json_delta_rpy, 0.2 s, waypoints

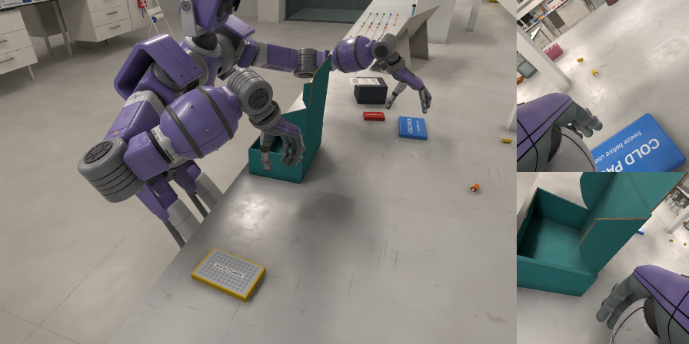R 383 -228 1036, -5 -7 -100, 46 88 -8, 40, tips 15 20 124, 21 74 125, 4 74 125, -12 75 122. L 660 345 977, 0 0 -100, -100 -8 0, 96, tips 15 12 123, 21 -106 124, 4 -106 125, -12 -107 122. Base. Camera 609 -904 1479, -31 77 -55, 93 36 -2

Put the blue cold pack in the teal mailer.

{"right": {"position": {"x": -0.8, "y": 1.0, "z": 1.0}, "thumb": {"thumb_x": -0.5, "thumb_y": 0.0, "thumb_z": -0.4}, "index": {"index_x": 0.1, "index_y": -0.9, "index_z": 0.0}, "middle": {"middle_x": 0.0, "middle_y": 0.7, "middle_z": -0.3}, "ring": {"ring_x": -0.4, "ring_y": -0.1, "ring_z": 0.0}}, "left": {"position": {"x": 12.9, "y": -5.7, "z": -10.0}, "thumb": {"thumb_x": 0.0, "thumb_y": 0.1, "thumb_z": 0.0}, "index": {"index_x": -0.1, "index_y": 0.9, "index_z": -0.4}, "middle": {"middle_x": 0.0, "middle_y": -0.2, "middle_z": 0.0}, "ring": {"ring_x": -0.1, "ring_y": -0.4, "ring_z": -0.1}}, "base": {"forward": -0.7, "left": 0.0, "turn_left": 0.0}}
